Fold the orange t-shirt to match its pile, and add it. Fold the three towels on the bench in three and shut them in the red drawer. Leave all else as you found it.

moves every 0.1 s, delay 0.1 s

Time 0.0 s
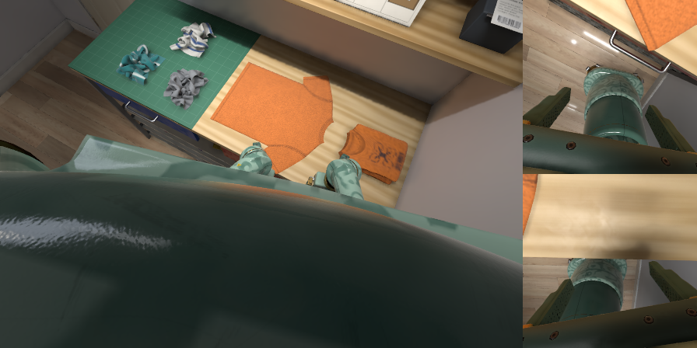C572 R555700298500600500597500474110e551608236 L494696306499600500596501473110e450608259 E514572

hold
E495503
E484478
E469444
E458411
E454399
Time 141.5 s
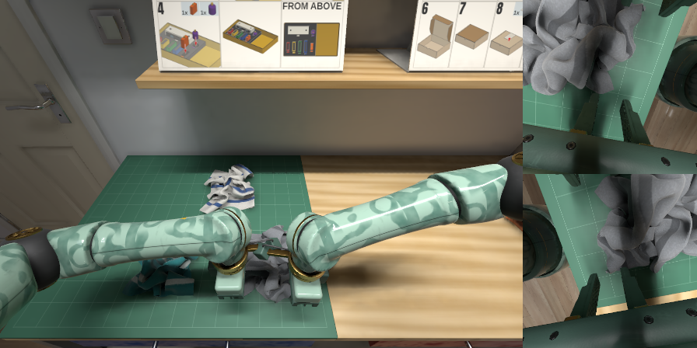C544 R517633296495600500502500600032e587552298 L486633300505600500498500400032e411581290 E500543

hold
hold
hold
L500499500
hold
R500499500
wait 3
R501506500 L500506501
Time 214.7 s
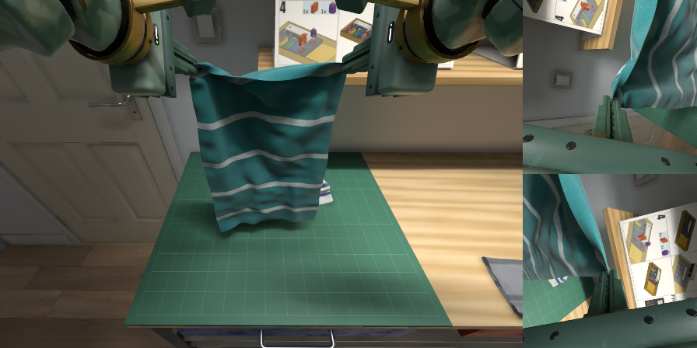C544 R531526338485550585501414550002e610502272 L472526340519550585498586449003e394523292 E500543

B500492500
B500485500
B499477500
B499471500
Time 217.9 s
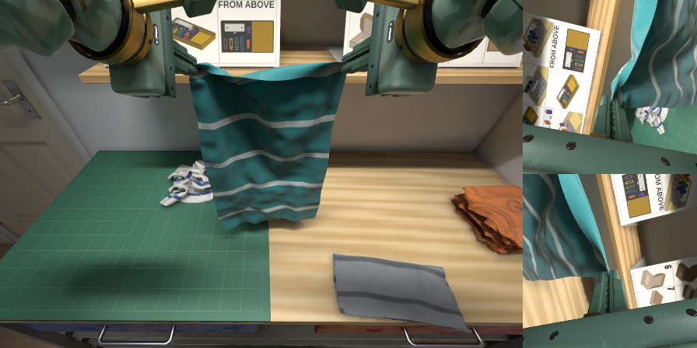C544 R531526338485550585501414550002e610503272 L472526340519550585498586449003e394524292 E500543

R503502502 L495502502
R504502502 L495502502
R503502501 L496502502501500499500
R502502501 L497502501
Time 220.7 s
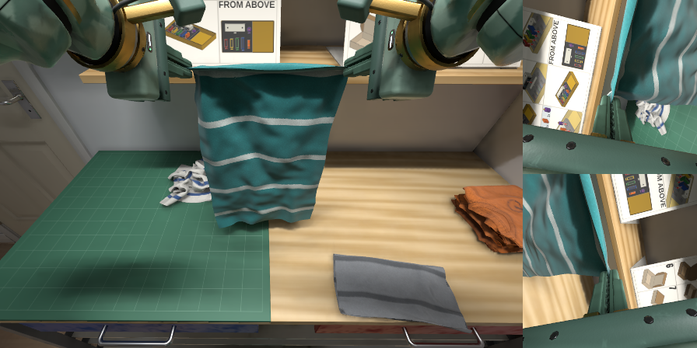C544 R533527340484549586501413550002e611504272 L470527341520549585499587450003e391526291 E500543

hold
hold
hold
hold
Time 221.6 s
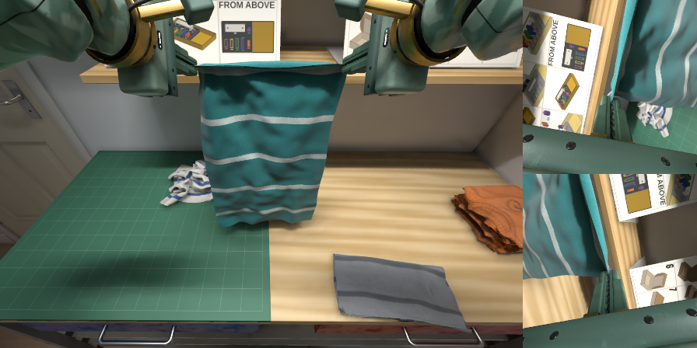C543 R534528346485549586501413550002e611506274 L471528347519549585499587450003e393528292 E500543

R501505546 L500505546
R501505545 L500505545
R502504539500500501500 L500504539500500500500
R502505530499500500500 L500505529499500500500
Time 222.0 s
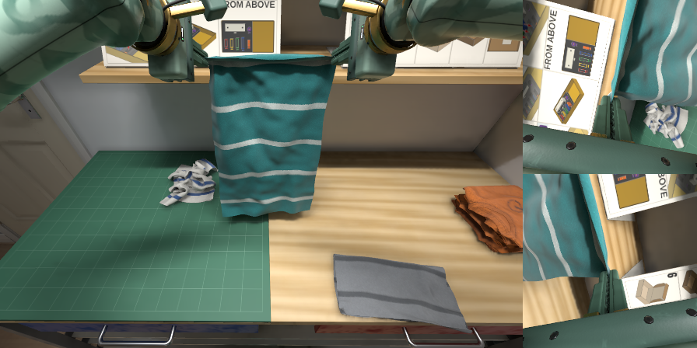C544 R534530365485550585501414551002e606510281 L472531366519550584498586449003e399533296 E500543

R501510510495500500500e493499505 L500510510495500500500
R500516490491500500500 L499516491491499500500
R500521474487500500500 L499522474487499501500
R500527465484500500500 L499526464484500501500
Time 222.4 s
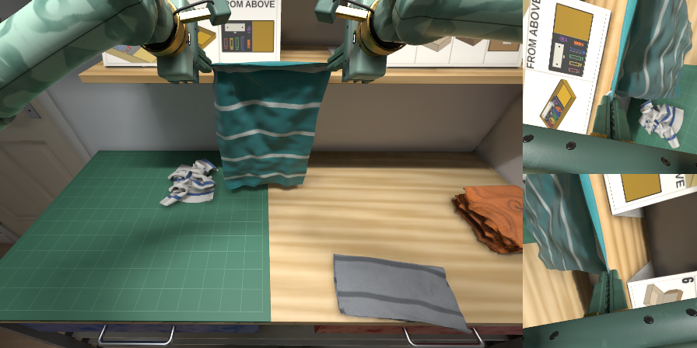C544 R535536367484558580501419559002e604511283 L472536368519558579499581441003e402535298 E500543

R500529460483500500500 L499530460483500500500
R500530458483500500500 L498531458482500500500
R500530458482500500500 L498530458482500501500
R500532458482500500500 L499531457482500501500
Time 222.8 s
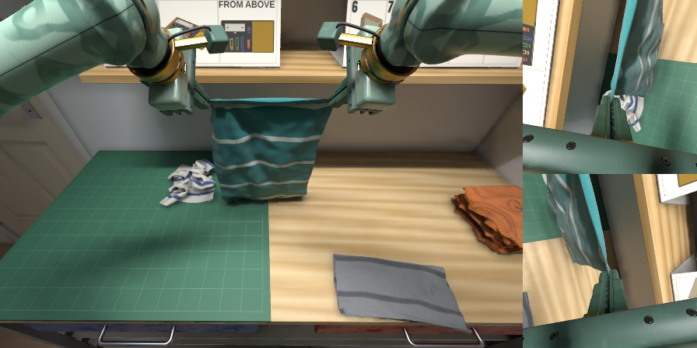C544 R534549350484575564502435576002e607511281 L471549352519575563498565424003e397534296 E500543

R500533458482500500500 L499532457482500500500
R500533458483500500500 L498533458482500500500
R499534459483500501500 L498534459482500500500
R500535458482500501500e504504498 L499535458482501500500
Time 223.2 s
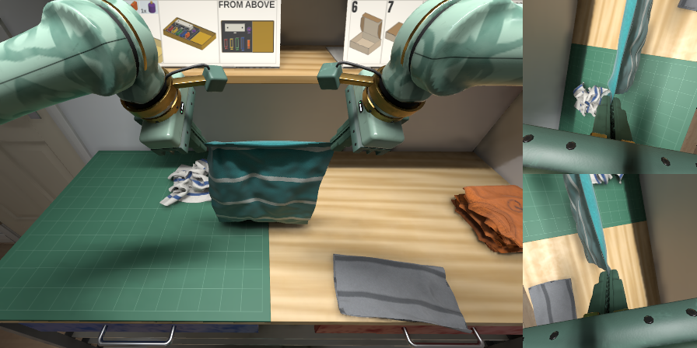C544 R534563333483588544503455589002e609512279 L471563334519588543498544410003e393534293 E500543

R500535459482500500500 L499535459482501500500
R500536459483500500500 L499536459483500500500
R500537460484500500500 L498536460484500500500
R500537461484499500500 L499536461484500500500
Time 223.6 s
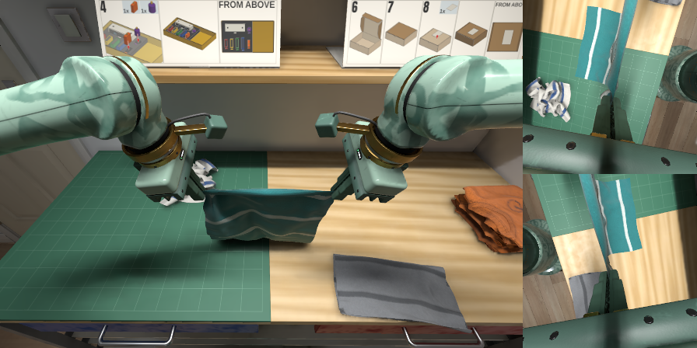C544 R533578316482596522503478598002e611515279 L470578317520596521498521402003e390538291 E500543

R500537463486499501500 L499537462485500500500
R500538464487500501500 L499538463487500500500
R500538465488500500500 L499538464488500500500
R500539466488500500500 L499539466488500500500
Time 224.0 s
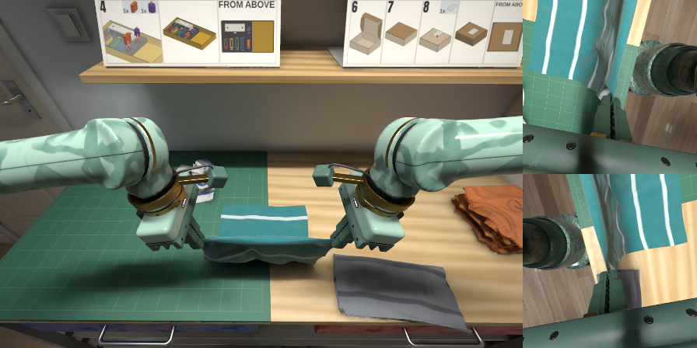C544 R533594300480598503503498600002e612523281 L470594302520598501498502400003e388546289 E500543

R500538469489500500500 L499538469488500500500
R501537471490500500500 L499537471490500500500e499528492
R500535473491500501500 L499535473491500500500e499528490
R500533476492500501500 L499533475492500500500
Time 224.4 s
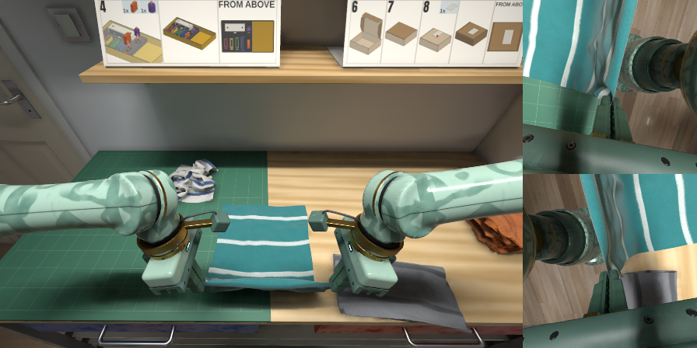C544 R533610288480597487503513599002e612532283 L470610289520597486498486401003e387556287 E500543

R501529481494500500500 L499528480494500500500
R501524486495500500500 L499523485495500500500
R500517490496500500500 L500517490496500500500
R500511493497500500500 L500511494497500500500
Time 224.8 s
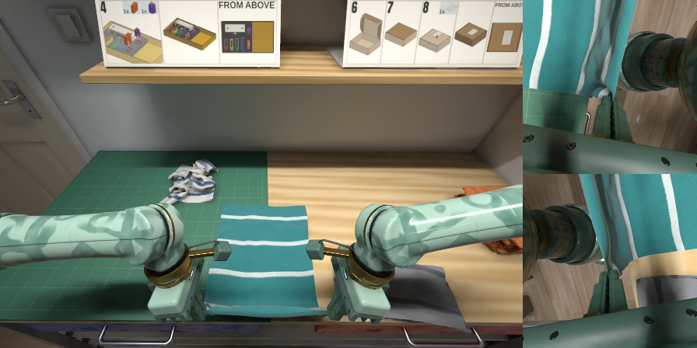C544 R533622281479595479503522597002e611542284 L469622282520595477498477403003e387565283 E500543

R501506497 L499506497
L499502499
hold
hold
hold
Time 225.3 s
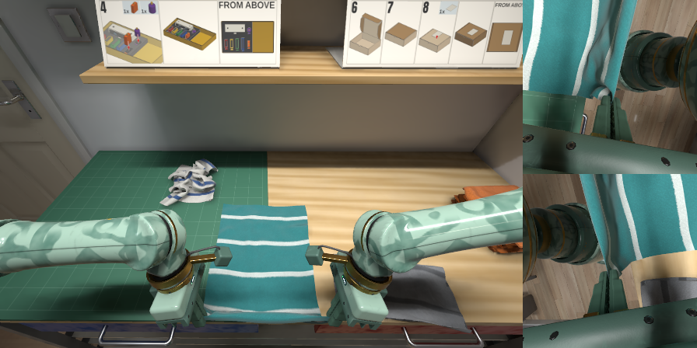C544 R532624279479595477502524597002e611544284 L470624281520595475498475403003e387567282 E500543

hold
B505500500
B511500499
B515500498
B516499498
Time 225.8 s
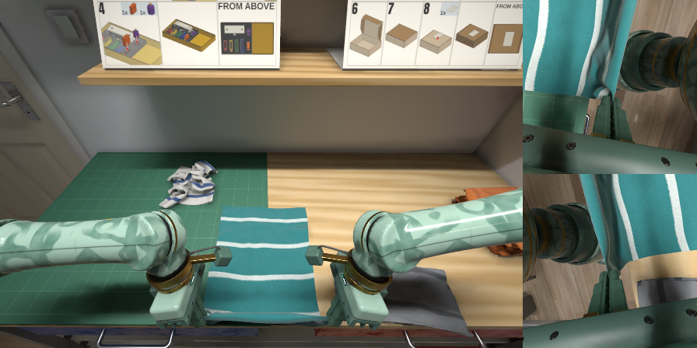C543 R532624279479595477502524597002e611544284 L470624281520595476498476403003e387567281 E500543

B513499499
hold
R500499499
hold
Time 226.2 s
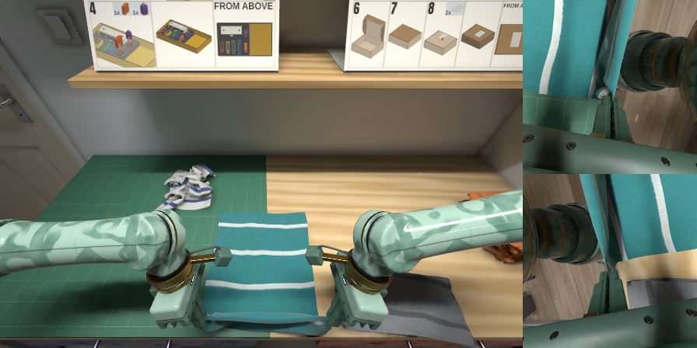C544 R532624279479595477502524597002e611544284 L469624281520595475498475403003e387567282 E500543

hold
hold
R500499505498500500500 L500499505498500500500
R499498509496500499500 L499498509496500501500
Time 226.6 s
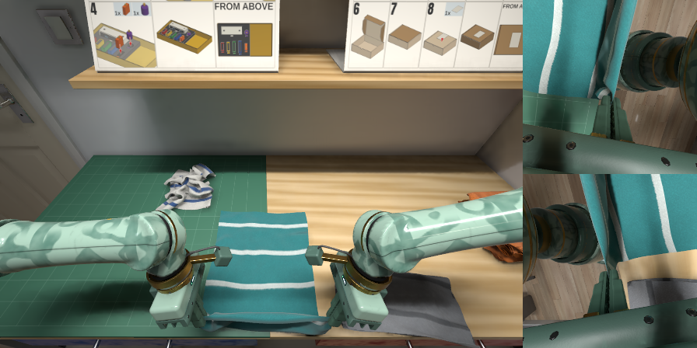C544 R532624279479595477502524597002e611544284 L469624281520595475498475403003e387567282 E500543

R499498516494499498500 L499498516494500502500
R499499522492499498500 L499499521493501502500
R499499523491499498500 L499499522492501502500
R498500522491498498500 L499499522492501502500
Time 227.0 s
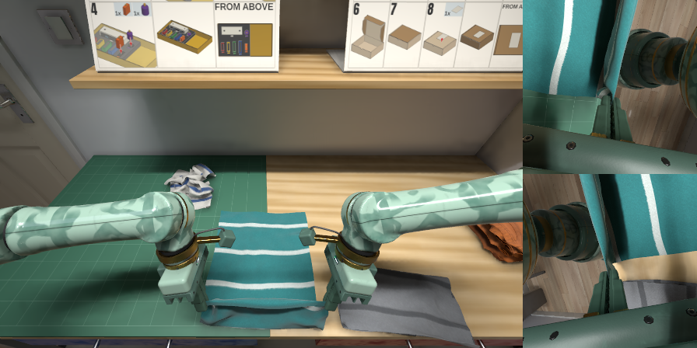C544 R532624287481592467502534594002e608543287 L469624288517593466498466406003e390566285 E500543

R498503521492498497500 L499502521492501503500
R499506521492499497500 L499506521492501503500
R499508520492499497500 L499509520492501503500
R499510520492498497500 L499510520492501503500
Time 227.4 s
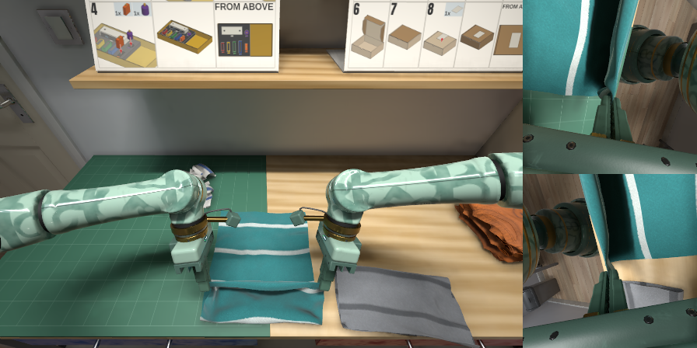C544 R532625296485588455502546589002e600545293 L469625297513588454498454411003e396565290 E500543

R498512519492498497500 L499511519492502503500
R499513518492498497500 L500512518492502504500
R499514517492498497500 L500514517492502504500
R499515516492498497500 L500515516492502503500
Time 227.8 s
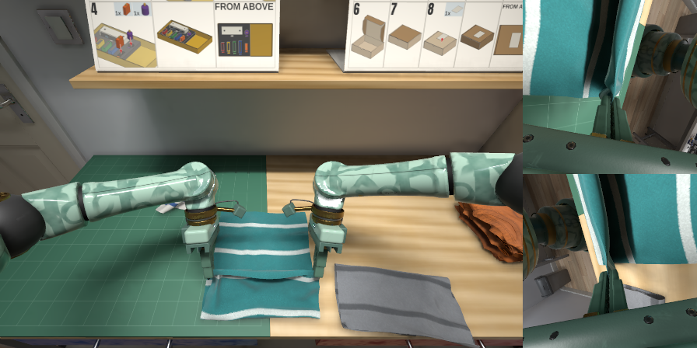C544 R531630304490582443501557582002e590550298 L469630305507582443499443418003e406566295 E500543

R499516515492498497500e470524505 L499516515491503503500
R499516514492498497500e469529503 L499516514492503503500
R499516511493498497500e469528500 L500516512493502503500
R499515509494498497500e471525498 L500514509495501503500
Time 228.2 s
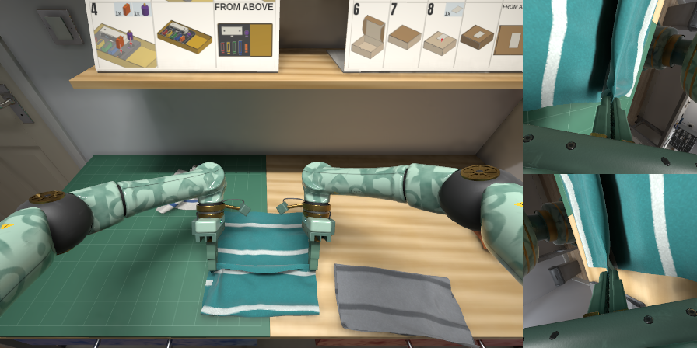C544 R531637311495574433501567574002e577559300 L468637312502574433498433426003e420569299 E500543

R499511506496498498500e475520498 L499511506496501502500
R500508503497499499500e482514497 L499508504497501501500
R501504501e491507499 L500504502
hold
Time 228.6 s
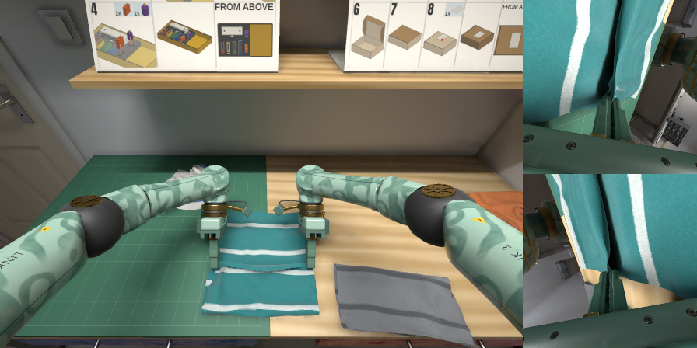C544 R530642313498569428501572569002e566569299 L468642315499569428499428431003e433573299 E500543

R500500500
hold
hold
hold
R500499499500499500528 L500499499500500500528
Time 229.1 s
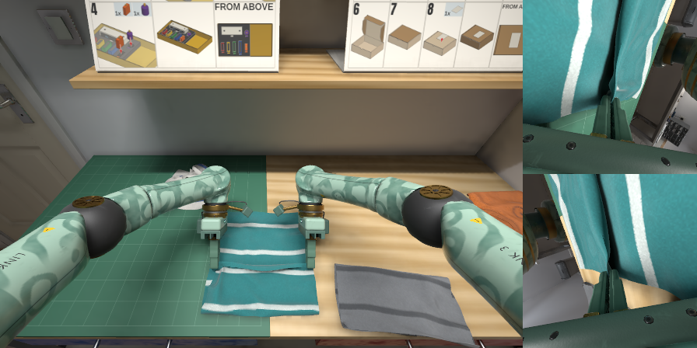C544 R530642313498570428502572570002e566568299 L468642315499570428499428430003e433573299 E500543

hold
hold
hold
hold
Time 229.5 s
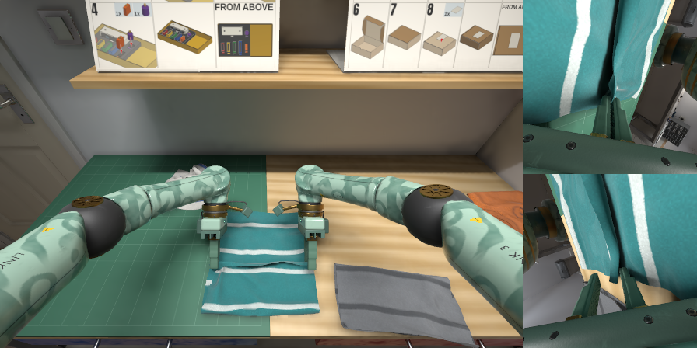C543 R530641313499570428501572570030e566568299 L468642315499570428499428430006e432573299 E500543

hold
hold
hold
hold
R500499503 L500499505501501500500
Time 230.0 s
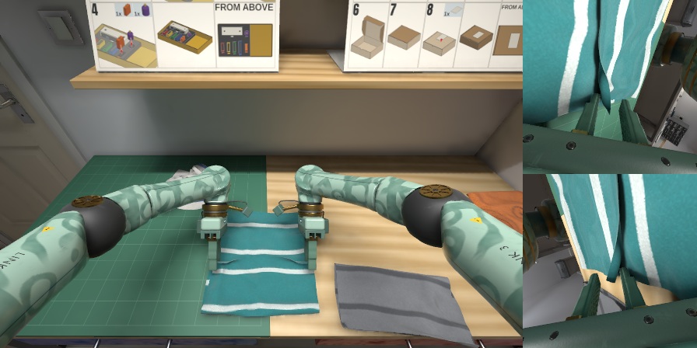C543 R530641313499570428501572570030e566568300 L468641314499569428499428431030e432573300 E500543

R500494508502500500500e501500500 L500495510503501500500
R500488515505500500500e504497501 L501489515506500500500
R501484519508500499500e505494502 L501484519508500500500
R500484520510500499500 L500484521510500500500
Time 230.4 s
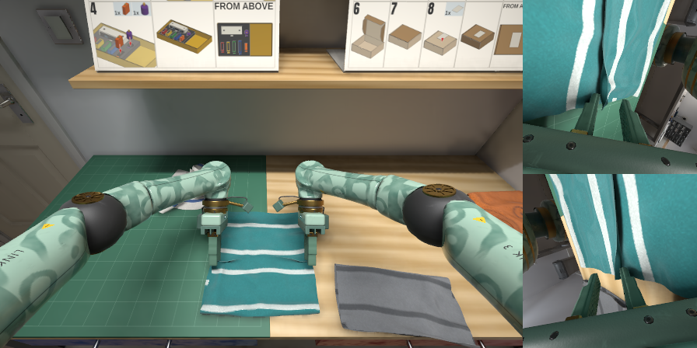C544 R530639316499572430501570572030e566568299 L468639318498572431499431428031e433571300 E500543

R500487520512501500500 L500487521512501500500
R500489520514501500500 L499489520514501500500
R501490519515501500500 L500489520515501499500
R501490518514501500500 L499491519514501499500
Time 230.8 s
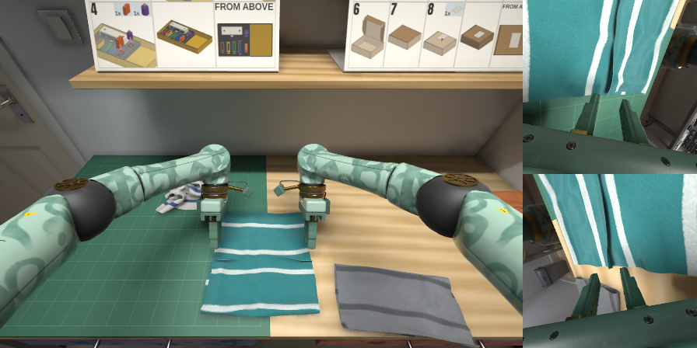C544 R531633325499583444502556583030e571563300 L469633327498583444498444417031e429565302 E500543

R501491518514501500500 L499492520514501500500
R501493519514501499500 L500493520514501500500
R501494520515501499500 L500494521515501499500
R500496521514501500500 L499496522515501499500
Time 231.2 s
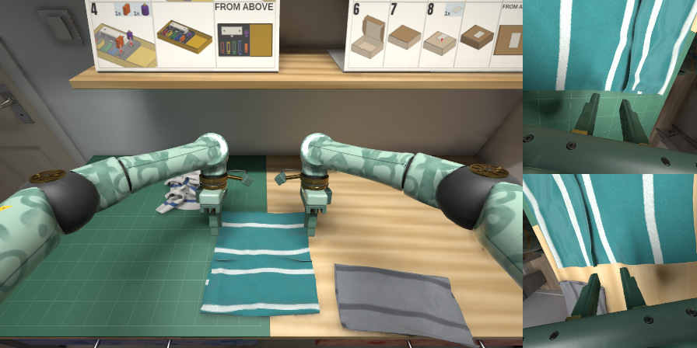C544 R531630334499593462504538593030e576559300 L469630336498593462496462407031e424562302 E500543

R501498522514501500500 L499499523514501499500
R502502525513502499500 L499503526513501500500
R501506528513502499500 L499506528512501500500
R501510529512502500500 L499509529512502499500
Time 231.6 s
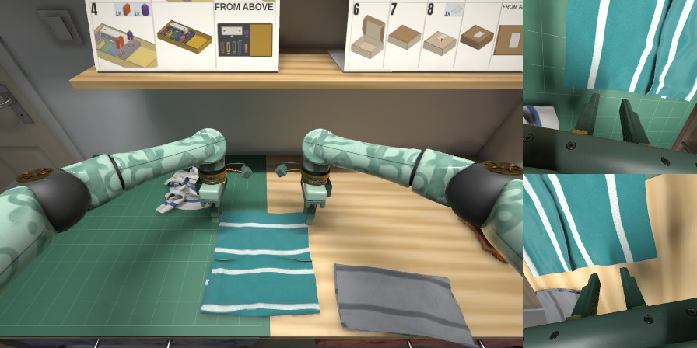C544 R532629344500598482506518598030e578558300 L468629346498598482494482402031e422561302 E500543

R501512526510502500500 L500511526510502499500
R501511521508501499500 L500511521508501499500
R501508516506501499500 L500509516506501500500
R501504510504501500500 L499505510504501500500
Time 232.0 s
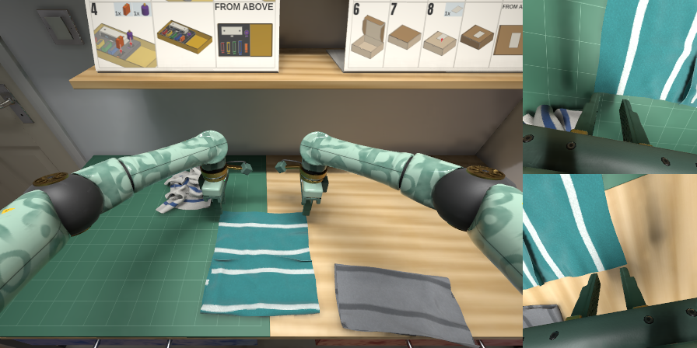C544 R532634355500600496508504600030e574560300 L468634357500600496492496400031e426564302 E500543

R500502504
hold
hold
hold
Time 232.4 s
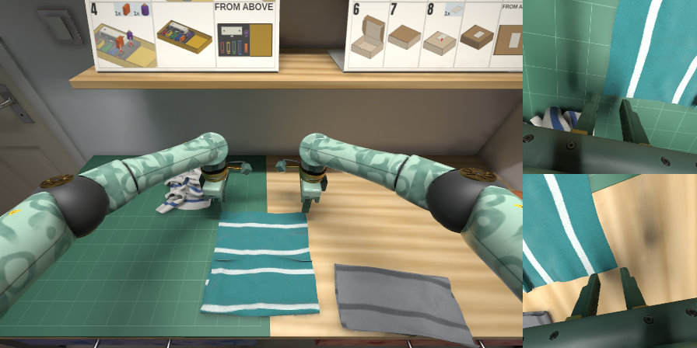C544 R532635358500600500509500600030e573561300 L468635360500600499491499400031e428564302 E500543

hold
R500506499500498500500 L501506499501499500500
R500512499500496500500 L502513499501498500500
R500515499500495500500 L502516499
R501514500501495500500 L502515499500498500500
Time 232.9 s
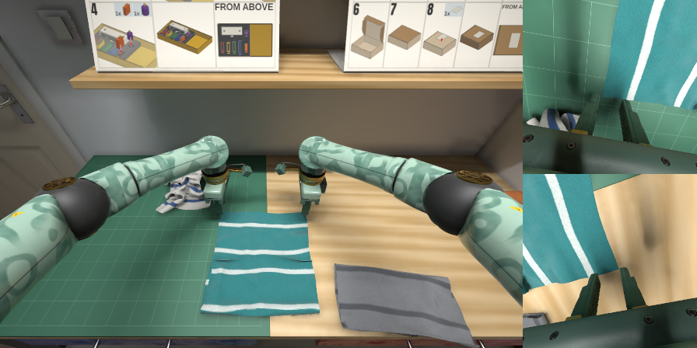C544 R533638357500600499506501600030e572563300 L468638360500600500492500400031e428566302 E500543

R500514499501495500500 L501514499
R500513499501495500500 L501513499500498500500
R500508500500497500500 L501508499
hold
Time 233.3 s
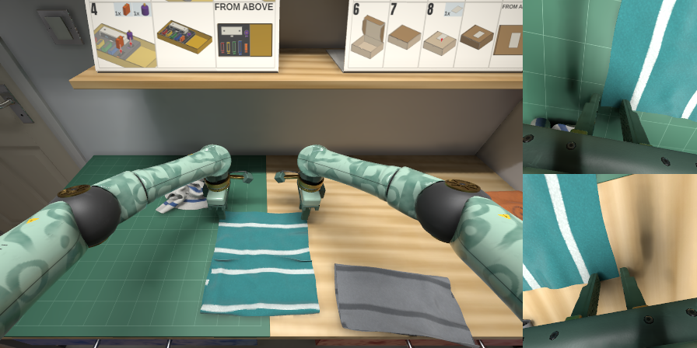C544 R533644357500600500499500600030e570566299 L469644360500600500495500400031e432569301 E500543

hold
R500499499
hold
hold
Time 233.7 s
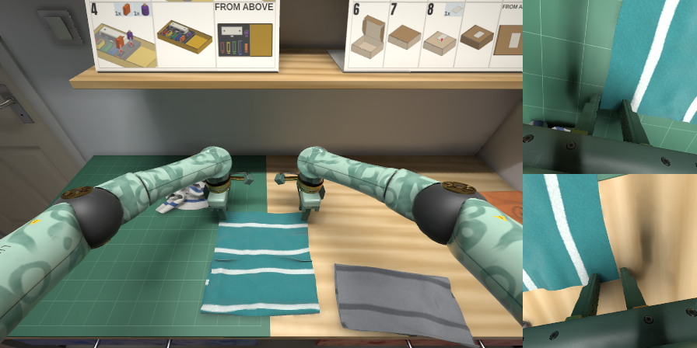C544 R533645357500600500498500600030e570567299 L469645360500600500495500400031e432569301 E500543

R500501500 L500501500
R500502500 L500502500
R500502499 L500503500
R500502499 L500503499
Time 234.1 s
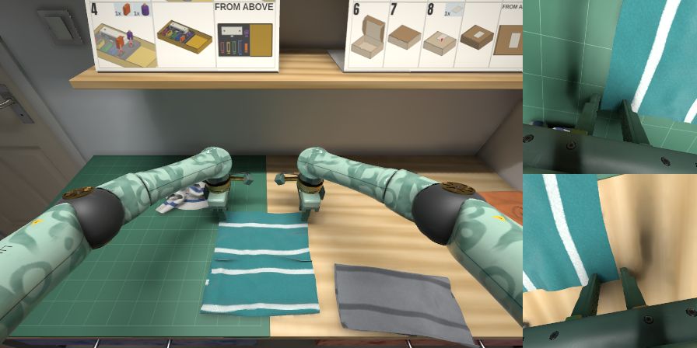C544 R533645358500600500498500600030e569567299 L469646360500600500495500400031e433569301 E500543

R500503500
R500503500
R500503500
hold
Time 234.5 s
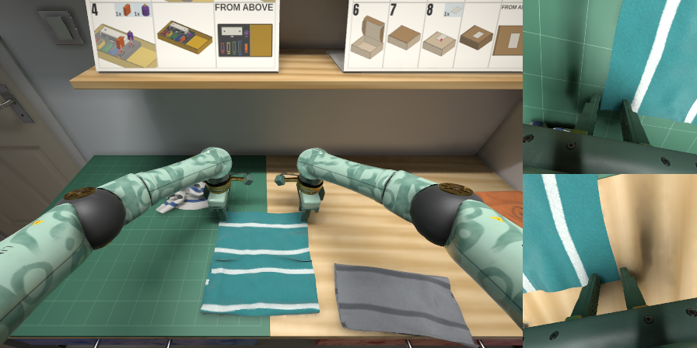C543 R533646358500600500498500600030e569568299 L469646360500600500495500400031e433570301 E500543

hold
R500503500500500500495 L500503500501500499495
hold
R500503500501500500495 L500503500500500500495
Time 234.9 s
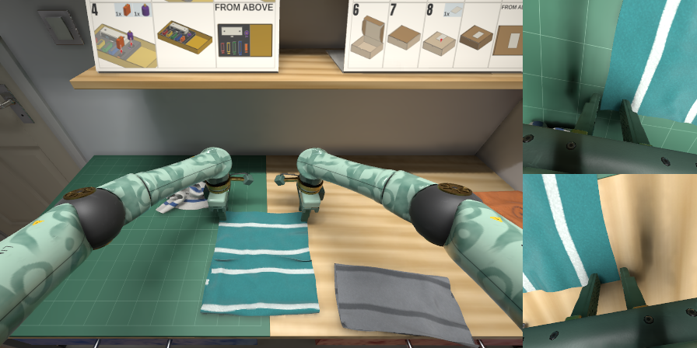C543 R533646358500600499498501600026e568568299 L469646360500600500495500400029e432570301 E500543

L500503500500500500495
R500503500500500500495 L500503501500500500495
R500503500500500500500 L500503501500500500495
R500502500500500500495
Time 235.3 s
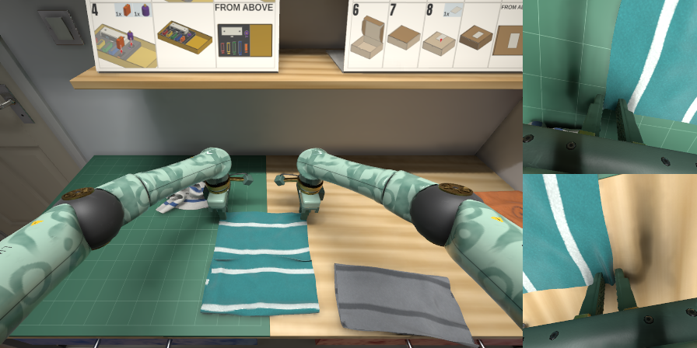C543 R533646358500600500498500600017e569568300 L469646360500600500495500400020e432570301 E500543

L500503500501500500495
R500503501501500500497
L500503499500500500496
R501502500500500500497
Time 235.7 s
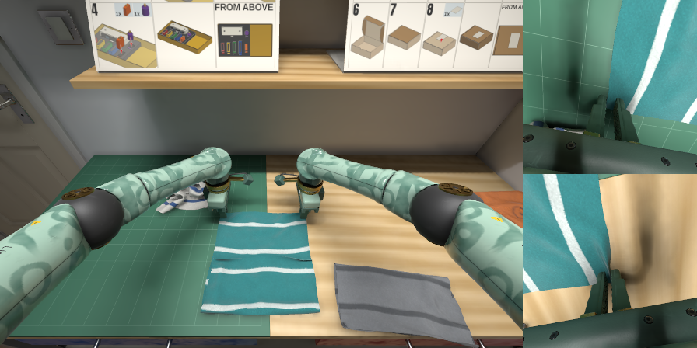C543 R533646358500600500498500600008e569568299 L469646360500600501495501400013e432570301 E500543

L500503500500500500497
R501503500
L499503500500500500497
R500503500500500500497
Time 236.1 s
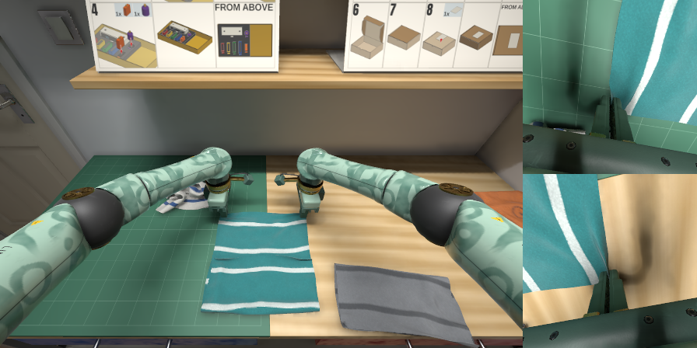C543 R533646358500600500498500600003e569568299 L469645360500600500495500400004e432570301 E500543

hold
hold
R501503500500500500504
L499503500500500501504
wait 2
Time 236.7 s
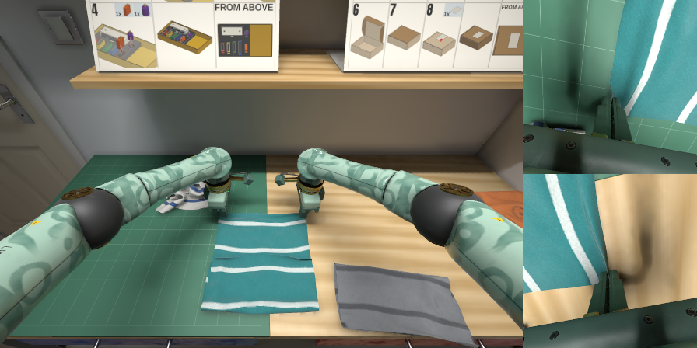C543 R533646358500600500498500600002e569568299 L469645360500600500495500400002e432570301 E500543

hold
L498503500500500500500
hold
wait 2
R501497499502500500500 L499497499502499500500
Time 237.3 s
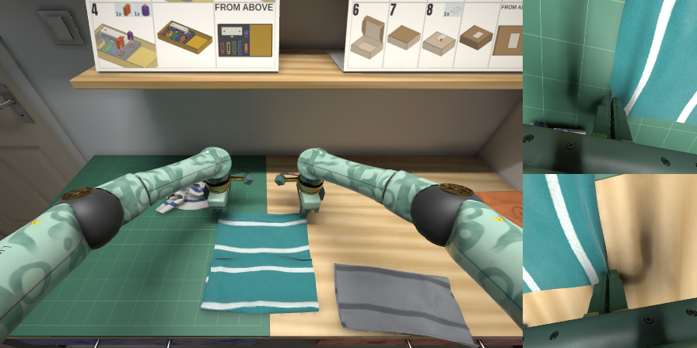C543 R533646358500600500498500600002e569568299 L469645360501600500495500400002e432570301 E500543

R500490497505501500500 L498491497504499500500
R500482493507502501500 L498484493507499499500
R500478489509501502500 L499479489509499498500
R500478485509500502500 L499478485508499498500
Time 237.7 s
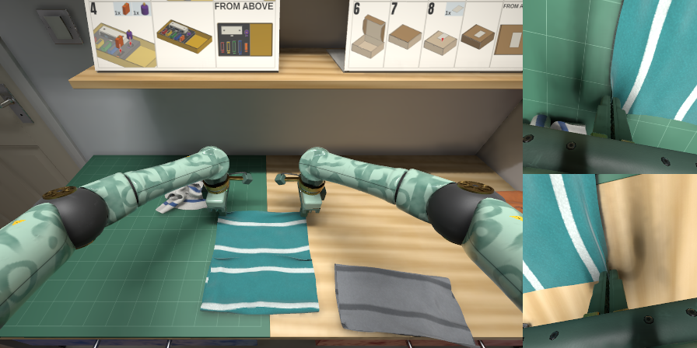C544 R532642356499600507500493600002e576565298 L469642358501600507496507400002e424568300 E500543

R500480483507500502500 L499480482507500498500
R500483481506500502500 L499483480507500498500
R499485478507500502500 L499485477507500498500
R499486476507500501500 L499487476507500499500
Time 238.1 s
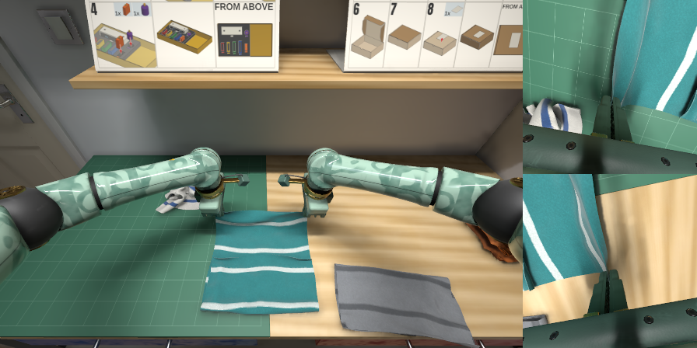C544 R532633349496598519500481598002e590561295 L469633352504598519497519402002e410565297 E500543

R500488475507500501500 L499488475507500499500
R500491476507500501500 L498491475506501498500
R499493476506499501500 L498493475506501498500
R499493475506499501500 L498494474506500499500
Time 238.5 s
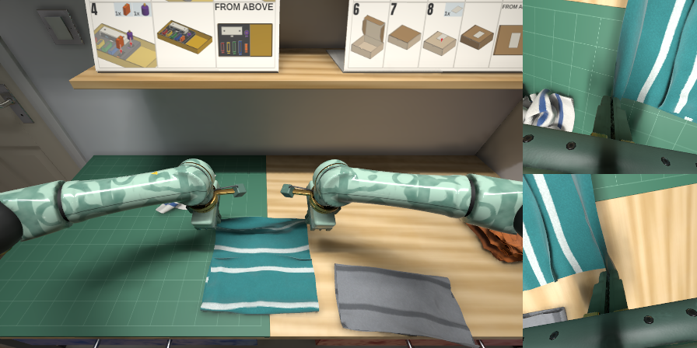C544 R532628340494595530501470595002e598559291 L468628342507595529497530405002e400564293 E500543

R499494474506499501500 L499494474506500499500
R500495474506500501500 L499495474506501499500
R500496474506500501500 L499496473506501499500
R499499474506499501500 L498499474506500499500
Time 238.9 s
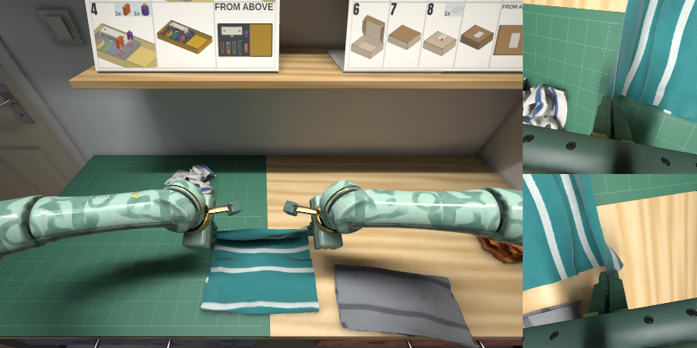C544 R531626329492592538500461592002e604560287 L467625331510592538497539408002e394565289 E500543

R499501474506499501500e507505493 L498500474506500499500
R499501474506500501500 L499502474506501499500
R500502474506500501500 L499503474506501499500
R499504474507499501500 L499504474507501499500e495509490
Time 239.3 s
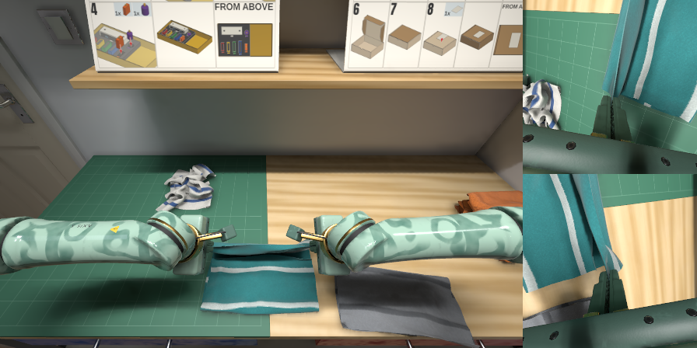C544 R531625318490588547500453588002e607562284 L467625319512588546497547412002e389568284 E500543

R499506475507499501500 L499505474507500499500
R499507476507499501500 L499507475507500499500
R500508476507499501500 L499508476507501499500
R500510477508499501500 L499510477508501499500
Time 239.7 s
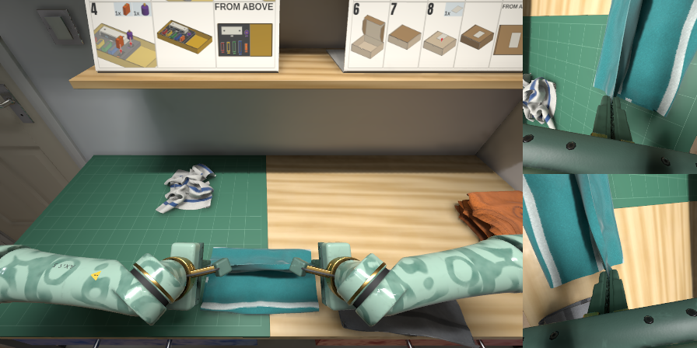C544 R530628307488583555500444583002e608569279 L466628308514583555497556417002e387573279 E500543

R499513478508499501500 L499513478508501498500
R499516481508499502500 L499516481508501498500
R500517485509499502500e498517488 L499517485509501499500
R500518489509499501500e497514491 L499518489509501499500
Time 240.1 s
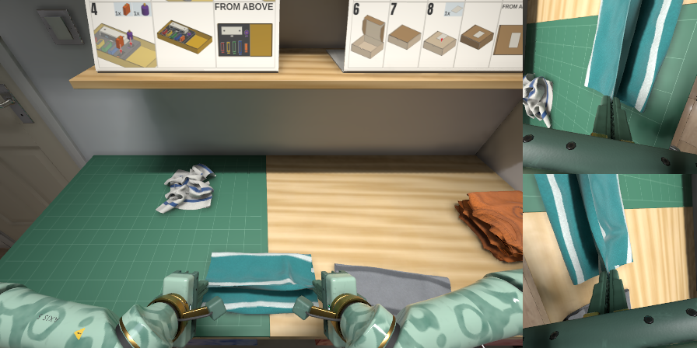C543 R530633298486575564500435576002e608578273 L466633299517575564498565424002e386580272 E500543

R500517491508499501500 L500517492508501498500
R500514494506499501500 L500514495506501499500
R500511496504499501500 L499511496504501500500
hold
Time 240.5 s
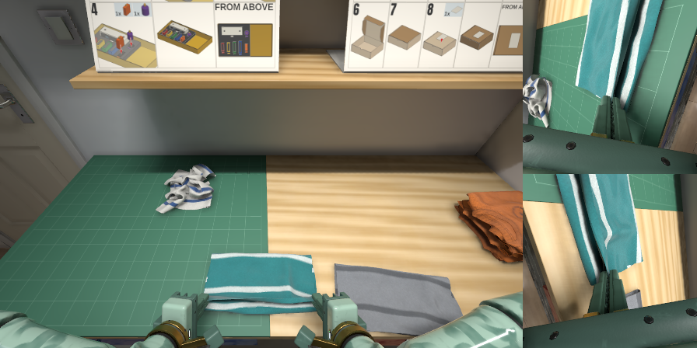C543 R530640294484567572500427568002e607583270 L466640296519567572498573432002e386585267 E500543

hold
L500500500
hold
hold
hold
